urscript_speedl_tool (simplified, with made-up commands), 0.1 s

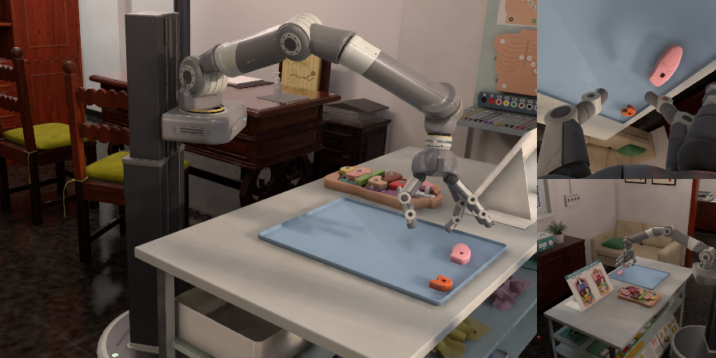R 406 534 1346, -4 97 -25, 99 1 -13, 63, tips 0 -44 176, 30 125 157, 0 42 178, -30 124 157. Base. Camera 1450, 1 31 95, 100 -4 0

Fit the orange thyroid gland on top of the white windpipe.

speedl(in_tool([-0.254, -0.021, 0.110, -0.29, -0.17, -0.92]), a=5)
rq_move(148)
set_thumb([0.000, 0.000, 0.000])
set_index([0.000, 0.000, 0.000])
set_middle([0.000, 0.000, 0.000])
set_ring([0.000, 0.000, 0.000])
set_base([0.000, 0.000, 0.00])
